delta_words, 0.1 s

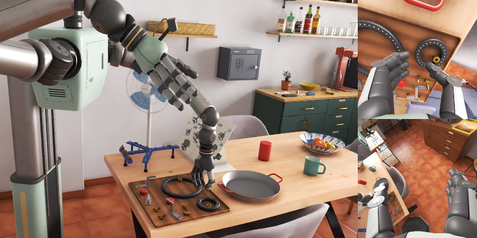R 32 148 759, 80 60 1, -13 19 -97, 126, tips 0 -75 145, 23 74 147, 0 74 147, -23 74 147. L 150 702 1316, 1 100 0, 57 -1 -82, 34, tips 0 27 145, 23 -25 147, 0 -25 147, -23 -25 147. Base. Camera 789, 2 29 96, 100 -6 0

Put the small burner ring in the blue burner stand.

R tipaway 0 L down 19 open 1t500500500i500500500m500500500r500500500 B500500500
